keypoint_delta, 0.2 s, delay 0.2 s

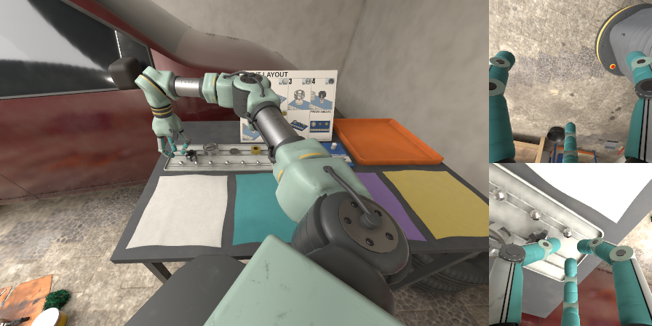R -251 416 522, 0 100 0, -100 0 -4, 24, tips 0 -23 146, 16 9 145, -16 9 145. L -487 318 -200, 0 100 0, 62 0 79, 142, tips 0 82 147, 71 -41 147, -71 -41 147. Base. Head -52 42. Camera 488, 0 67 74, 100 0 0

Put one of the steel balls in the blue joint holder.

R501507504506499500495499500t500501500i504502501m496502501 L500500500500500500500500500 B500500500
